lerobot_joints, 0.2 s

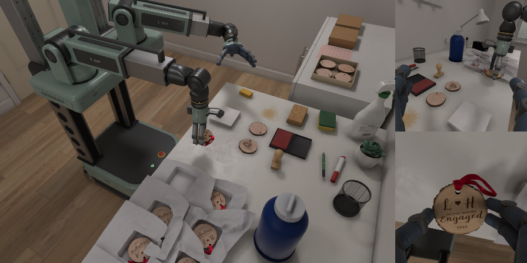R joints -2 91 136 0 -89 75, 611 -147 101, 2 0 -100, 29 -96 1, 66, tips 0 -44 145, 12 40 146, -12 39 146. L joints 28 78 62 87 -85 -9, 596 186 217, 53 -84 -7, -84 -54 5, 126, tips 0 75 145, 12 -74 147, -12 -74 147. Torso joints 569. Camera 955 -749 846, -35 59 -73, 87 49 -3
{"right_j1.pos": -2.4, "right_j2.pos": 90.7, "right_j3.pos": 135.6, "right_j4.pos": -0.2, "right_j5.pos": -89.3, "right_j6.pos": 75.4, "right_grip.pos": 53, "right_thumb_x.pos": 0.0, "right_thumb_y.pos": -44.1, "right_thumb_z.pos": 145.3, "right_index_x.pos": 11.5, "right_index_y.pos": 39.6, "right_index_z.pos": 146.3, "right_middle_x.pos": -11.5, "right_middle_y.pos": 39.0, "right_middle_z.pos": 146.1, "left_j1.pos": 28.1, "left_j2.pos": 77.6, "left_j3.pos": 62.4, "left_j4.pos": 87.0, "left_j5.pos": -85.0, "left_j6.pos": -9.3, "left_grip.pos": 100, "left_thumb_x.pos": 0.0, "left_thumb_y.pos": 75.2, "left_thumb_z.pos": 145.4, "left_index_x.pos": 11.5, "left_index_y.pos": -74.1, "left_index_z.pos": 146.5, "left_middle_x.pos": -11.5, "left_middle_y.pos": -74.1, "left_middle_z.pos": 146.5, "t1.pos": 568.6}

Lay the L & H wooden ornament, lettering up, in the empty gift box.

{"right_j1.pos": 4.4, "right_j2.pos": 90.8, "right_j3.pos": 138.5, "right_j4.pos": -0.2, "right_j5.pos": -89.3, "right_j6.pos": 56.7, "right_grip.pos": 41, "right_thumb_x.pos": 0.0, "right_thumb_y.pos": -32.7, "right_thumb_z.pos": 144.4, "right_index_x.pos": 11.5, "right_index_y.pos": 30.2, "right_index_z.pos": 145.3, "right_middle_x.pos": -11.5, "right_middle_y.pos": 30.1, "right_middle_z.pos": 145.3, "left_j1.pos": 28.1, "left_j2.pos": 77.6, "left_j3.pos": 62.4, "left_j4.pos": 87.0, "left_j5.pos": -85.0, "left_j6.pos": -9.3, "left_grip.pos": 100, "left_thumb_x.pos": 0.0, "left_thumb_y.pos": 75.2, "left_thumb_z.pos": 145.4, "left_index_x.pos": 11.5, "left_index_y.pos": -74.1, "left_index_z.pos": 146.5, "left_middle_x.pos": -11.5, "left_middle_y.pos": -74.1, "left_middle_z.pos": 146.5, "t1.pos": 568.6}
